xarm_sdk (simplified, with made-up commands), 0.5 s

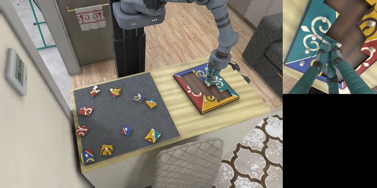R 556 321 49, 0 0 -100, 99 -16 0, 10. Base. Camera 1136 -298 921, -56 19 -81, 31 95 0
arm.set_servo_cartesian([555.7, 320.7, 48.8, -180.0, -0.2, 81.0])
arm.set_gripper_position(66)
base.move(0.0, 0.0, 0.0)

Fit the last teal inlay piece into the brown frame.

arm.set_servo_cartesian([556.0, 321.8, 39.8, -180.0, -0.2, 81.0])
arm.set_gripper_position(0)
